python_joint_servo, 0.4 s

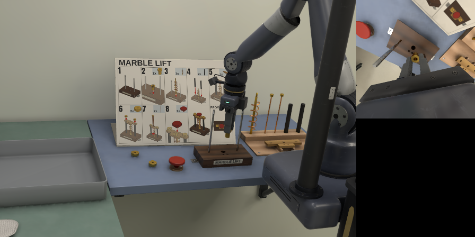R joints -36 31 109 0 40 -13, 348 209 115, 0 0 -100, 75 -66 0, 20. Torso joints 531. Base. Camera -1137 889 805, 87 -30 -38, -29 -95 9
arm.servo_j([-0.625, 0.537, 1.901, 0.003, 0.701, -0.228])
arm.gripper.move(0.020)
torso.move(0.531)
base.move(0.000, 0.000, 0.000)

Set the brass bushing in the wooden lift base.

arm.servo_j([-0.645, 0.644, 1.916, 0.016, 0.578, -0.240])
arm.gripper.move(0.000)
